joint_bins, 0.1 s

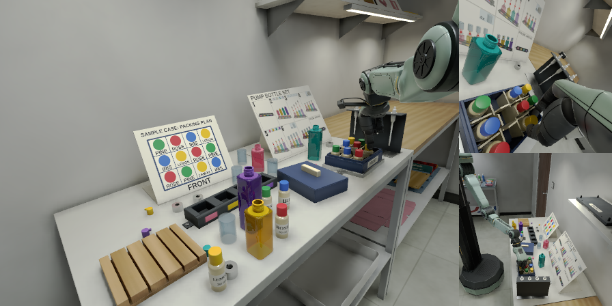R joints 26 34 53 -18 -53 15, 710 -350 86, -9 -13 -99, 79 -61 1, 8, tips 20 38 148, 21 75 150, 8 54 76, -14 52 68. Torso joints 786. Base. Camera 22 320 378, 92 -21 -33, -25 -97 -7

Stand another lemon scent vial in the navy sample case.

128 128 129 128 128 128 0 128 123 129 127 132 129 128 128 128 128 128 128 128 128 128 128
